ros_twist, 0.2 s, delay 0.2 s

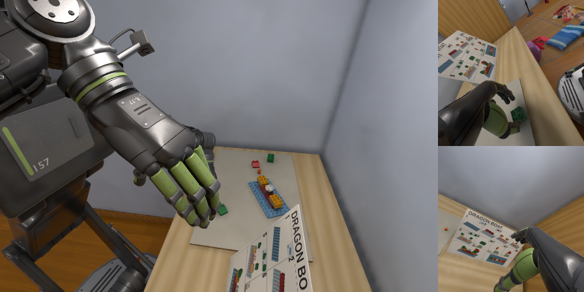R 464 -58 438, 0 0 -100, 100 0 0, 96, tips 15 -12 123, 21 106 124, 4 106 125, -13 107 122, -28 104 102. L 328 240 60, 0 -1 -100, -47 88 -1, 44, tips 15 -18 124, 24 -76 125, 6 -76 125, -10 -40 66, -22 -39 60. Base. Camera 611 -230 648, -35 77 -54, 91 41 -1

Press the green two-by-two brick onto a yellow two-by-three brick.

right_twist: {linear: {x: 0.000, y: 0.000, z: 0.000}, angular: {x: 0.00, y: 0.00, z: 0.00}}
right_gripper: {position: 0.096}
right_thumb: {thumb_x: 0.000, thumb_y: 0.000, thumb_z: 0.000}
right_index: {index_x: 0.000, index_y: 0.000, index_z: 0.000}
right_middle: {middle_x: 0.000, middle_y: 0.000, middle_z: 0.000}
right_ring: {ring_x: 0.000, ring_y: 0.000, ring_z: 0.000}
right_little: {little_x: 0.000, little_y: 0.000, little_z: 0.000}
left_twist: {linear: {x: 0.014, y: 0.015, z: -0.059}, angular: {x: -0.03, y: 0.04, z: -0.04}}
left_gripper: {position: 0.044}
left_thumb: {thumb_x: 0.000, thumb_y: 0.000, thumb_z: 0.000}
left_index: {index_x: 0.000, index_y: 0.000, index_z: 0.000}
left_middle: {middle_x: 0.000, middle_y: 0.000, middle_z: 0.000}
left_ring: {ring_x: 0.000, ring_y: 0.000, ring_z: 0.000}
left_little: {little_x: 0.000, little_y: 0.000, little_z: 0.000}
cmd_vel: {linear: {x: 0.000, y: 0.000}, angular: {z: 0.00}}
